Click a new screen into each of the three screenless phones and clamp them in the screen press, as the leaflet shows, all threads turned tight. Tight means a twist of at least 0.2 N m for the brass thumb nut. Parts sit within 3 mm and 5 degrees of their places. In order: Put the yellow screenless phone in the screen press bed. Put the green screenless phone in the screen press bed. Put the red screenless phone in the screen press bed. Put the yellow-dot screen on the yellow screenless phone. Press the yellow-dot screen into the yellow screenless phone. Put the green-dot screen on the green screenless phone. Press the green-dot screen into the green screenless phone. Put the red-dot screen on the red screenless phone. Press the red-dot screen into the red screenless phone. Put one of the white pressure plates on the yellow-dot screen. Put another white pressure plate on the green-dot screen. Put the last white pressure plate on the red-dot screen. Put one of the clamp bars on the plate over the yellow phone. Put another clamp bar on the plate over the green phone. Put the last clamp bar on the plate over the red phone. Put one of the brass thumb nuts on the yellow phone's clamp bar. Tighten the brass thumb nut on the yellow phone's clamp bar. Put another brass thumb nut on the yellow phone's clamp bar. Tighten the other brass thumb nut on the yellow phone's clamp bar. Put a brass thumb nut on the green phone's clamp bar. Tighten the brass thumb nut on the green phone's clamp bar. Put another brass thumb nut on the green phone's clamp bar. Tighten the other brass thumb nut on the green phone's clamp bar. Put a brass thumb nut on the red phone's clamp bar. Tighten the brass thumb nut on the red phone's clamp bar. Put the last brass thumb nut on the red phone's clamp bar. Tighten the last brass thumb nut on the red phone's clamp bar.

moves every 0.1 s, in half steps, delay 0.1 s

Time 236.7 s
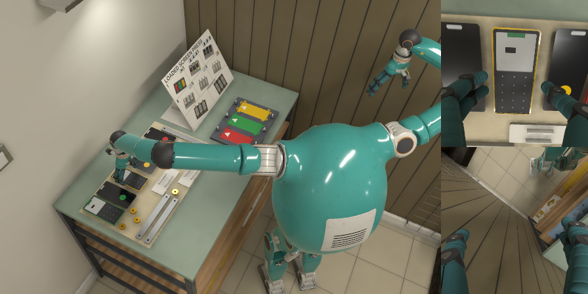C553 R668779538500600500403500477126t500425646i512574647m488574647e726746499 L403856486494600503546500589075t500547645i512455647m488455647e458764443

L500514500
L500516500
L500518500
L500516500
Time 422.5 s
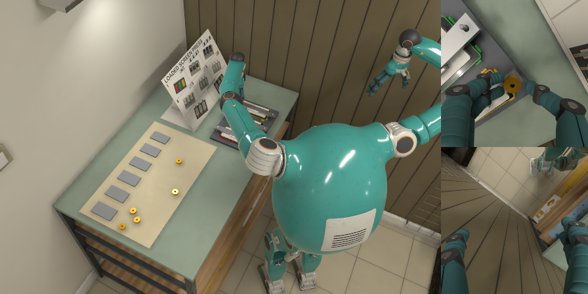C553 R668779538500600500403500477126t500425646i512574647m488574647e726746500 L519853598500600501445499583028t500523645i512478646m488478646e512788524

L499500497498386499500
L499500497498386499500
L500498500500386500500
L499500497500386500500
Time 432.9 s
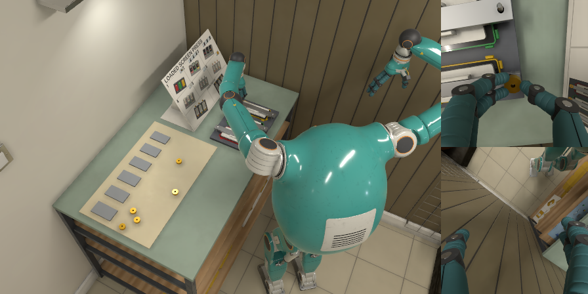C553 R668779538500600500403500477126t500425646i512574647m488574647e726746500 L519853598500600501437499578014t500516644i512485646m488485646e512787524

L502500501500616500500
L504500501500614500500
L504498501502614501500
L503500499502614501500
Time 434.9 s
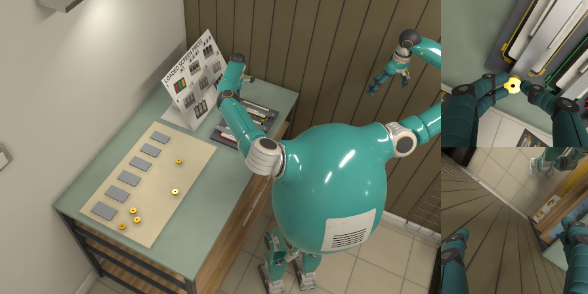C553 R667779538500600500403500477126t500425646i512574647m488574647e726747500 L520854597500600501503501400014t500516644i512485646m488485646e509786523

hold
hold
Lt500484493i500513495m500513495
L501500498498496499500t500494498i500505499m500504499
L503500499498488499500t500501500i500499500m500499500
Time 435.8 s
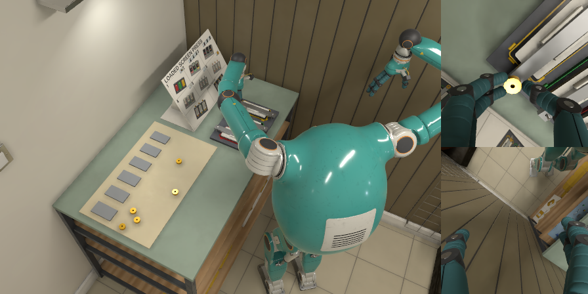C553 R668779538500600500403500477126t500425646i512574647m488574647e726747500 L520853598500600501547501412022t500520645i512481647m488481647e510786524

L500500500500392500500m500499499
L500500500500392500500
L501500503500392500500i500499500m500499500
L501500503500392500500t500501500
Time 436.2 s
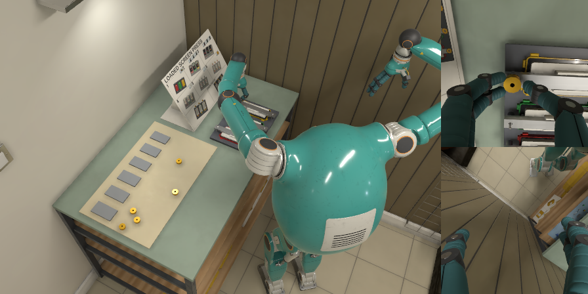C553 R667779538500600500403500477126t500425646i512574647m488574647e726747500 L520853598500600501596501473024t500521645i512480646m488480646e511786524

L501500503500392500500i500499500
L499500502500392500500t500502500m500499500
L497500503500392500500i500499500
L497500503500390500500e504508499
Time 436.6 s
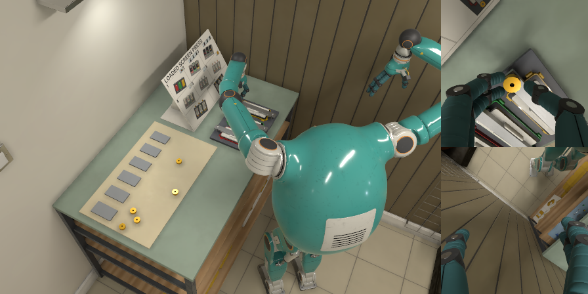C553 R667779538500600500403500477126t500425646i512574647m488574647e726747500 L520853598500600500586500551027t500522645i512479647m488479646e512786524

L499500502500390500500
L500502500500392500500
L497498501500392500500
L497500501500390500500
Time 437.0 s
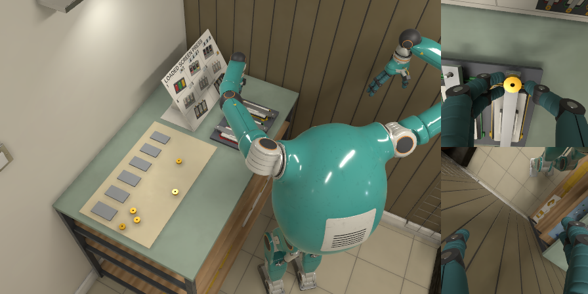C553 R668779538500600500403500477126t500425646i512574647m488574647e726747500 L520853598500600501521500598027t500523645i512478647m488478646e512787524

L498500499500392500500
L498500499500392500500
L498500499500392500500
L498500499500390500500
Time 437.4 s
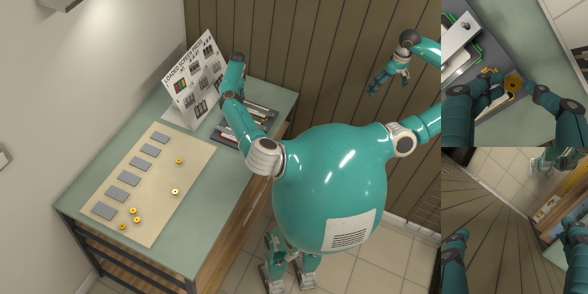C553 R667779538500600500403500477126t500425646i512574647m488574647e726747500 L519853598500600501443499582027t500523645i512478647m488478646e512788524

L499500497500390500500
L499500497500392500500
L499500497501392498500
L499500497501392498500
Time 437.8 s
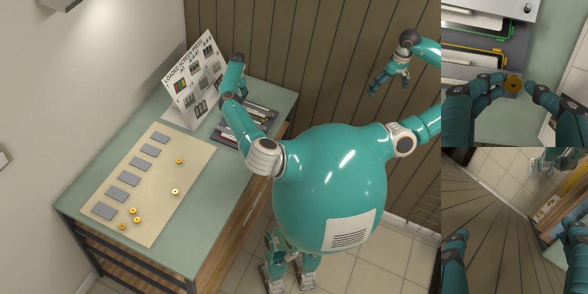C553 R668779538500600500403500477126t500425646i512574647m488574647e726747500 L519853598500600501401500515027t500523645i512478647m488478646e511788523

L499500497498390499500
L501500498498394499500
L503498499500408500500e503508499
L501500498500426500500
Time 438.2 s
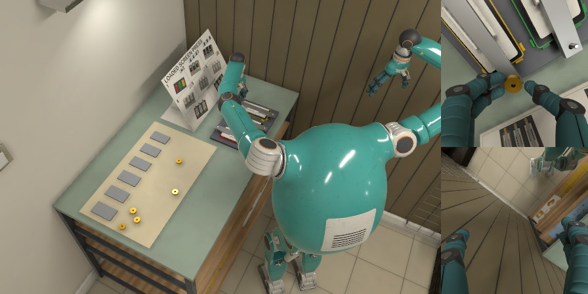C553 R668779538500600500403500477126t500425646i512574647m488574647e726747500 L519853598500600501418500442027t500523645i512478647m488478646e511789523

L500500500500456500500
hold
L500500500500498500500
hold
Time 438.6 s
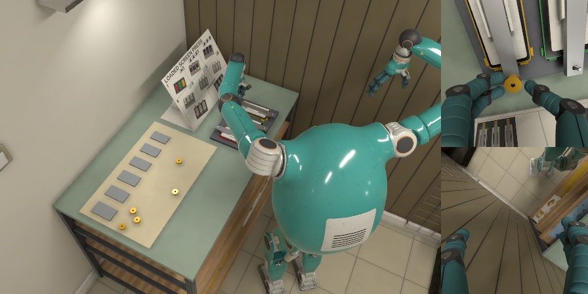C553 R668779538500600500403500477126t500425646i512574647m488574647e726746500 L519853597500600501431500427027t500523645i512478647m488478646e511790523

hold
L500500500500506500500t500497500i500504500m500503500
L500502500500516500500i500505500m500504500
L500502500500542500500t500496500i500505500
L499500502500568500500t500496501i500505500m500504501
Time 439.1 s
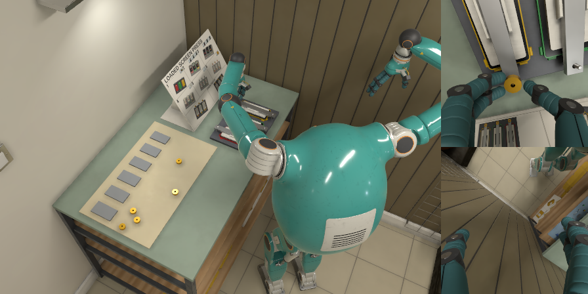C553 R668779538500600500403500477126t500425646i512574647m488574647e726746500 L519854597500600501425500434022t500520645i512482647m488481646e511790523

L499500502500584500500i500505500m500499500
L499500502500594500500t500497499i500504499m500502499
L499500502500600500500t500489495i500511496m500508497
L499500502500600500500t500481491i500516493m500515495
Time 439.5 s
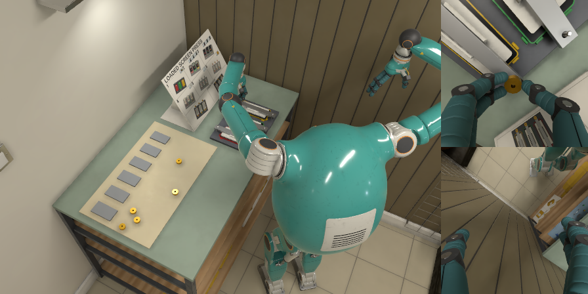C553 R668779538500600500403500477126t500425646i512574647m488574647e726746500 L519854598500600500400500493018t500518645i512484647m488482646e512789524

L501500503502600501500t500480490i500517492m500516494
L501498503502600501500t500479490i500518492m500517494
L501498503500600500500t500481492i500516494m500514495
L501498503500600500500t500483492i500515494m500513495
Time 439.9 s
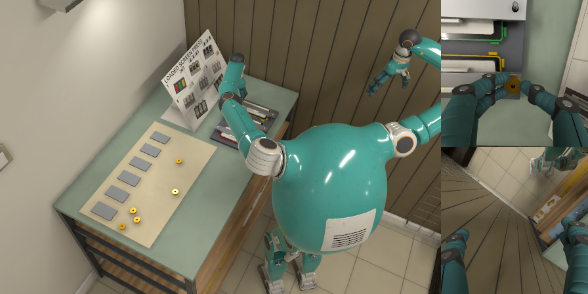C553 R667779538500600500403500477126t500425646i512574647m488574647e726746500 L519854598500600501422499563014t500516644i512485646m488484646e512788524

L502498501500600500500t500485494i500513495m500512496
L504498501502600501500t500483492i500515494m500514495
L504498501502600501500t500486494i500513495m500511496
L504498501500596500500t500485493m500512496
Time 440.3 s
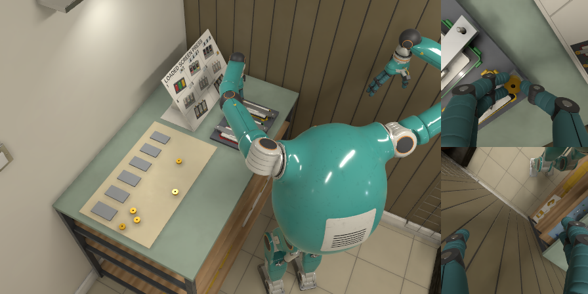C553 R667779538500600500403500477126t500425646i512574647m488574647e726746500 L519854598500600501487499599014t500516645i512485646m488484646e512787524

L503500499500586500500t500482492i500515494m500513495
L503500499500578500500t500486494i500513495m500511496
L503498499500572500500t500484492i500514494m500513495
L503498499500570500500
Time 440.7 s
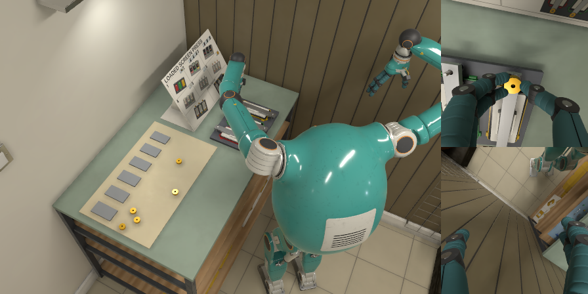C553 R667779538500600500403500477126t500425646i512574647m488574647e726746500 L520854598500600500548500588014t500516645i512485646m488484646e512787524

L503500499500570500500t500482492i500515494
L503498499502570501500t500480491i500517493m500515494
L503498499502570501500
L503500499500568500500t500480490i500518492m500516493
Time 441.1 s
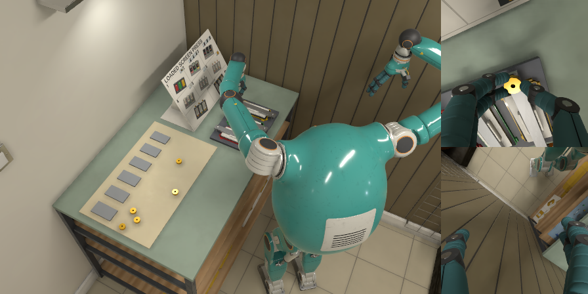C553 R667779538500600500403500477126t500425646i512574647m488574647e726746500 L520854598500600501586500552014t500516644i512485646m488484646e512787524

L501498498500568500500m500516494
L501498498500570500500
L501498498500570500500
L501498498500570500500t500482492i500516494m500514495
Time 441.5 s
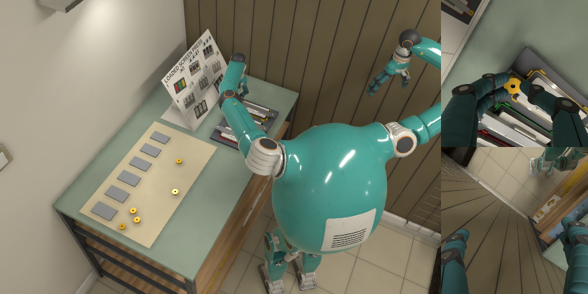C553 R667779538500600500403500477126t500425646i512574647m488574647e726746500 L520854598499600501600501502014t500516644i512485646m488484646e511786524

L501498498500570500500t500485494i500514495m500512496
L501498498500570500500t500486494i500513495m500511496
L499500497500570500500
L499500497501568498500
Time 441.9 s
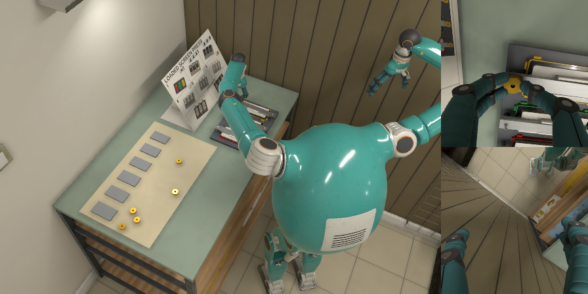C553 R667779538500600500403500477126t500425646i512574647m488574647e726746500 L520854598499600501587501451014t500516645i512485646m488484646e511786524

L499500497500570500500
L501500498500570500500t500484493i500515494m500513495
L501500498500570500500t500482491i500517493m500514494
L499500497500568500500t500479490i500519492m500516494
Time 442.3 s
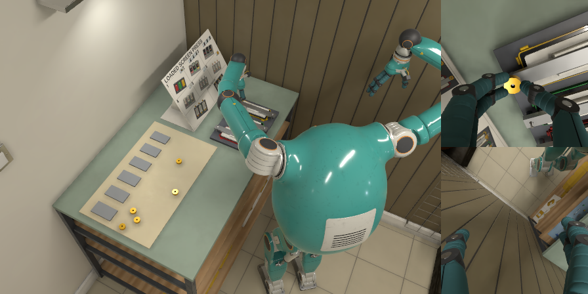C553 R667779538500600500403500477126t500425646i512574647m488574647e726746500 L520854597500600501552501414014t500516645i512485646m488484646e510786523

L499498497500552500500
L500498500498534499500t500480490
L500500500498526499500
L501500498502492501500
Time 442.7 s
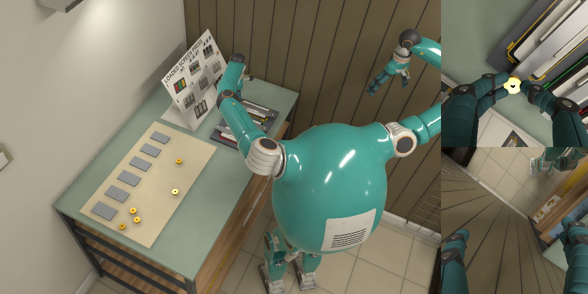C553 R667779538500600500403500477126t500425646i512574647m488574647e726746500 L520854597500600501520501402014t500516644i512485647m488485646e510786524

hold
hold
hold
hold
L500500500498508499500
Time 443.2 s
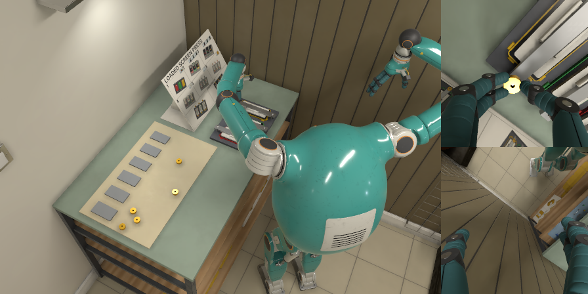C553 R668779538500600500403500477126t500425646i512574647m488574647e726746500 L520854597500600502526502403014t500516644i512485646m488485646e509786523

L500500500500516500500
L500500500500518500500
L500500500500518500500
L500500500500518500500
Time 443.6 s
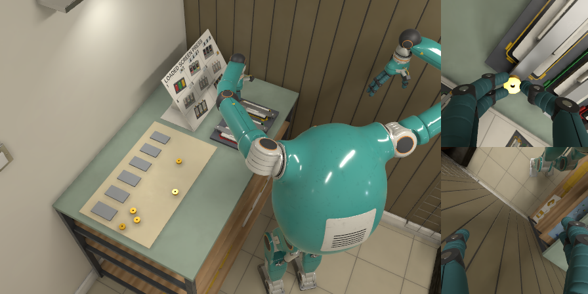C553 R667779538500600500403500477126t500425646i512574647m488574647e726746500 L520854597500600502516502401014t500516644i512484647m488485646e509786523

L500500500500518500500
hold
L501500498500506500500
L500500500500500500500
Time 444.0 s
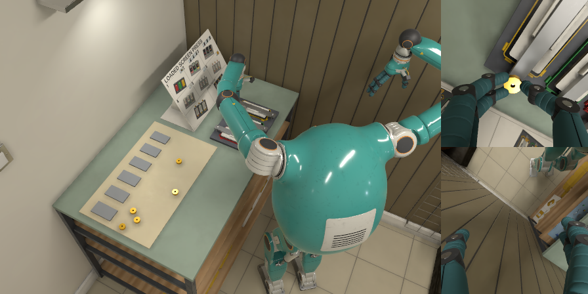C553 R667779538500600500403500477126t500425646i512574647m488574647e726746500 L519854597500600502508502400014t500516644i512484647m488485646e509785523

hold
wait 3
Lt500483493i500516494m500512496
Lt500494498i500506498m500505499
L500502500t500501500i500499500m500499500
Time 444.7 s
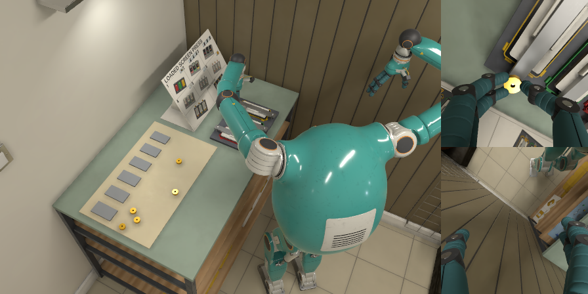C553 R667779538500600500403500477126t500425646i512574647m488574647e726746500 L519854597500600502509502400015t500517645i512484647m488485646e509785523

Lt500502500i500498500m500498500
Lt500503500i500497500m500497500
Lt500503500i500497500m500495500
Lt500506500i500493500m500493500
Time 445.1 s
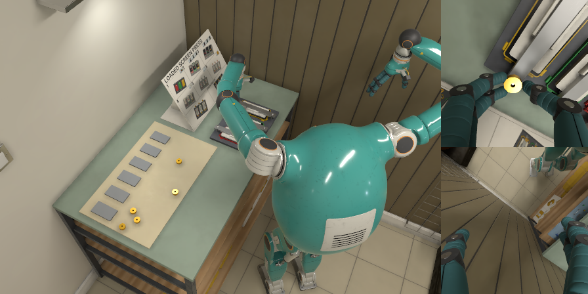C553 R667779538500600500403500477126t500425646i512574647m488574647e726746500 L519854597500600502508502400022t500520645i512481647m488481646e509786523

Lt500504500i500495500m500493500
Lt500503500m500496500
hold
L500496500
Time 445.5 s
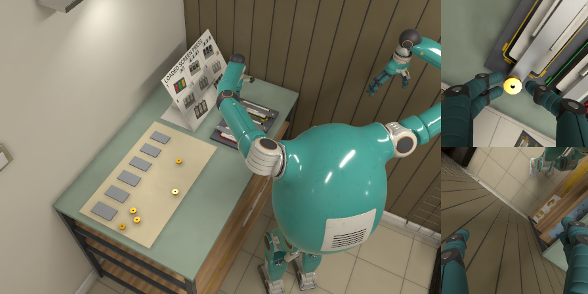C553 R668779538500600500403500477126t500425646i512574647m488574647e726746500 L520854597500600502508502400032t500524645i512476647m488476646e509786523

L498474499
L496448494500498500500
L476444471500480500500
L455456442500458500500
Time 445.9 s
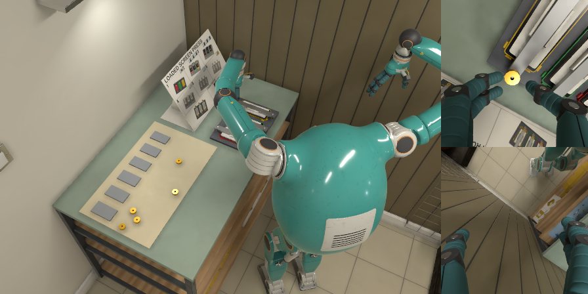C553 R668779538500600500403500477126t500425646i512574647m488574647e726746499 L518845595500600502514502401032t500525645i512476647m488476646e502781521

L438476423500442500500
L433492413500432500500
L432500411498428499500
L430500410498426499500
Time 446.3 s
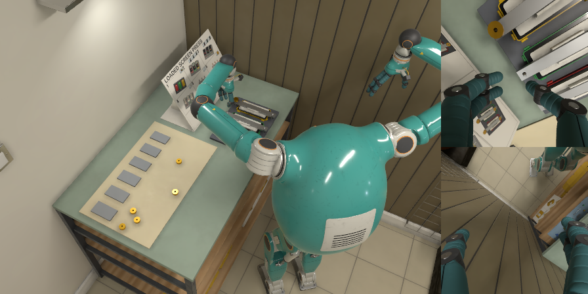C553 R667779538500600500403500477126t500425646i512574647m488574647e726746500 L504842577499600502558503419032t500525645i512476647m488476646e480779505

L432500411498426499500
L432502411499426497500
L431502412501426498500
L432500411500426500500
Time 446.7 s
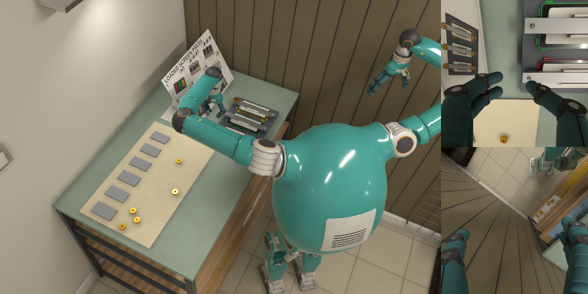C553 R667779538500600500403500477126t500425646i512574647m488574647e726746500 L489842557498600502593502462032t500525645i512476647m488476646e466776485

L433500413498428499500
L432500411498428499500
L431502412499426497500
L433504413499426497500
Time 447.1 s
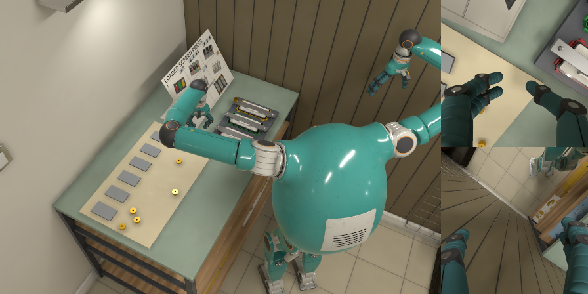C553 R668779538500600500403500477126t500425646i512574647m488574647e726746500 L474842537499600501599501517032t500525645i512476647m488476646e459770465

L435512414498432499500
L438518417500438500500
L443524425500446500500
L450530436498458499500
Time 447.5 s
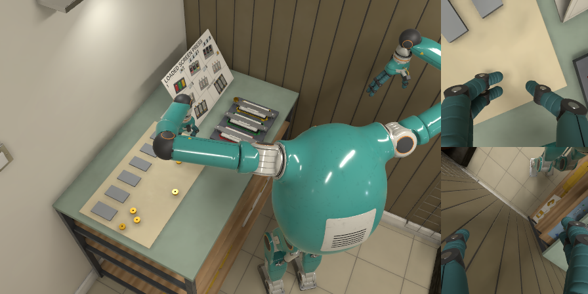C553 R668779538500600500403500477126t500425646i512574647m488574647e726746500 L460846519499600501580501560032t500525645i512476647m488476646e458762449

L462530451499470497500
L472528465500478500500
L485518482500486500500
L496506494
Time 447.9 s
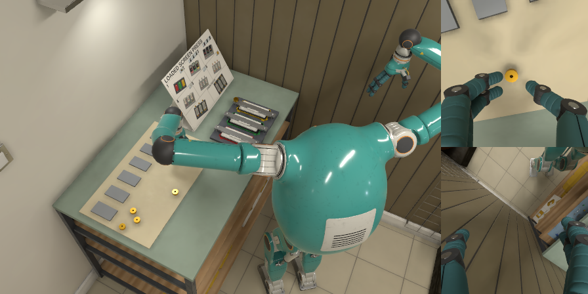C553 R667779538500600500403500477126t500425646i512574647m488574647e726746500 L454852511500600500568500573032t500525645i512476647m488476646e458760444

hold
hold
L505514498
L508528494
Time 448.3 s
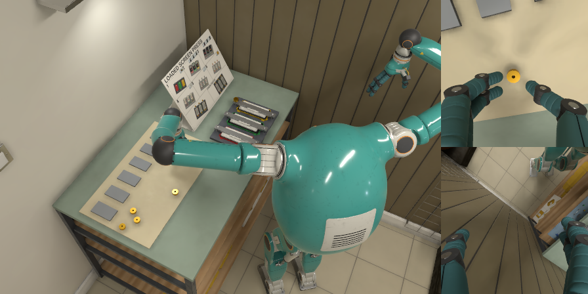C553 R668779538500600500403500477126t500425646i512574647m488574647e726746500 L455853511500600500568500574032t500525645i512476647m488476646e458761444

L506534496
L501532498
L500528500
L500522500
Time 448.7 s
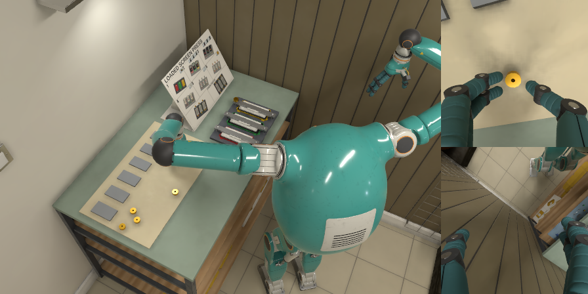C553 R667779538500600500403500477126t500425646i512574647m488574647e726746500 L455860510500600500568500574032t500525645i512476647m488476646e458764446

L500514500
L500510500
hold
L500502500
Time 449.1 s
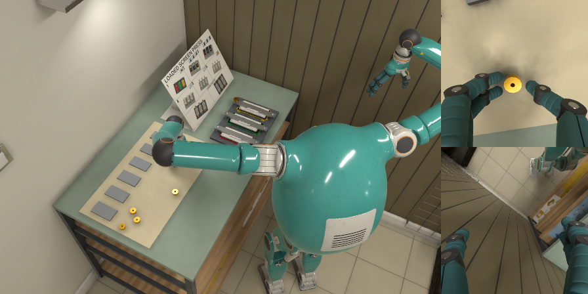C553 R667779538500600500403500477126t500425646i512574647m488574647e726746500 L455862510500600500568500573032t500525645i512476647m488476646e458765446

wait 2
Lt500496500i500506499m500504500
hold
Li500506500m500504501
Lt500496500i500505500m500504500
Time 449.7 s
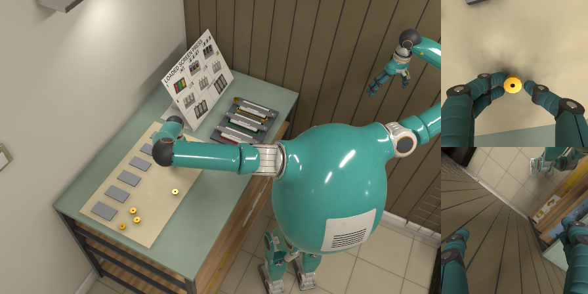C553 R667779538500600500403500477126t500425646i512574647m488574647e726746500 L455862510500600500568500573024t500521645i512481646m488479646e458765446

Li500505500m500505500
Lt500496501i500501500m500505500
Lt500501500i500499500m500505500
Lm500505500
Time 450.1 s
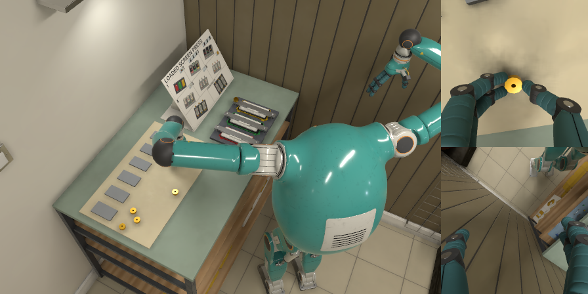C553 R668779538500600500403500477126t500425646i512574647m488574647e726746500 L455862510500600500568500573019t500519646i512482647m488483647e458765446

Lt500497499i500504499m500502499
Lt500492498i500506498m500503498
Lm500501499
Lt500495499i500504499
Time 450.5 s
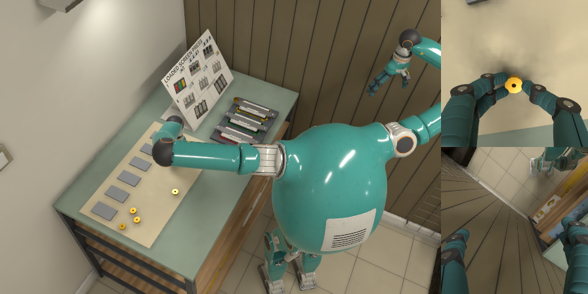C553 R667779538500600500403500477126t500425646i512574647m488574647e726746500 L455862510500600500568500573017t500518645i512483647m488484646e458765446

Lm500503499
Lt500494498i500505498m500504498
hold
Lm500504499
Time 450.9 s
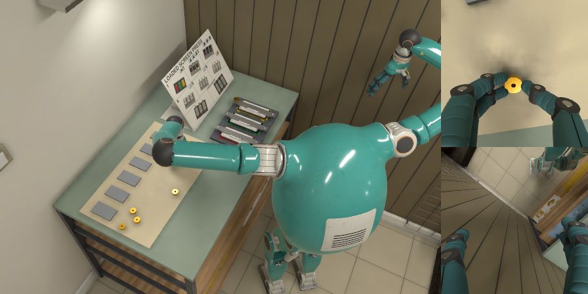C553 R667779538500600500403500477126t500425646i512574647m488574647e726746500 L455862510500600500568500573017t500518645i512483646m488484646e458765446

Li500505499
L500486500
L500460500
L507434505500496500500
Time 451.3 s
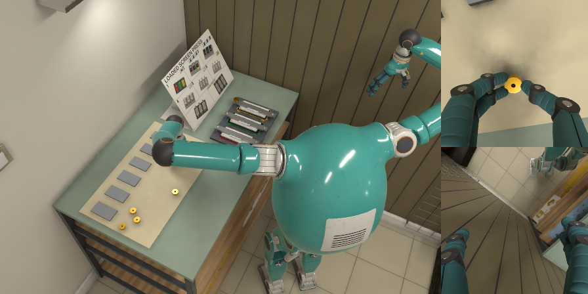C553 R667779538500600500403500477126t500425646i512574647m488574647e726746500 L455858510500600500568500573017t500518645i512483647m488484646e458763445

L521416514498488499500
L543428528498472499500
L572462544499450502500i500506498
L588488556499434502500e495526551
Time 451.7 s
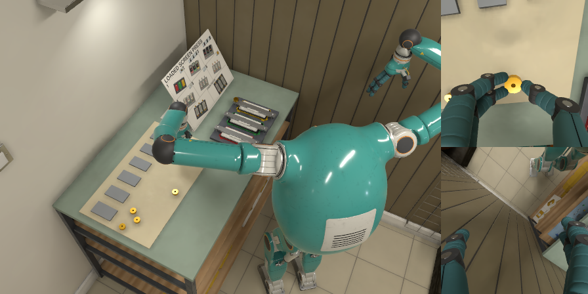C553 R668779538500600500403500477126t500425646i512574647m488574647e726746500 L465844516500600500550500587017t500518645i512483647m488484646e458761447

L592496559500430500500t500493498m500505499e499532570
L593496560500428500500t500492497i500507498m500506498
L594498558500428500500
L594500558500428500500t500492497
